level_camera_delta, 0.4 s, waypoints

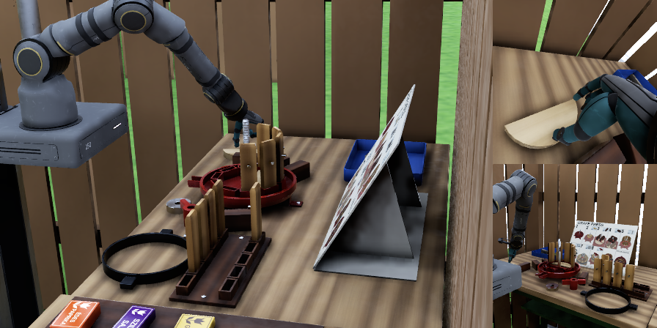R -17 620 1855, -11 96 25, 91 0 41, 38, tips 12 4 104, 13 74 105, 5 37 62. Base. Camera 670, -1 35 94, 100 4 0

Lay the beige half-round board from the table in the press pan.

R501503500497444498499t500500500i500500500m500500500 B500500500
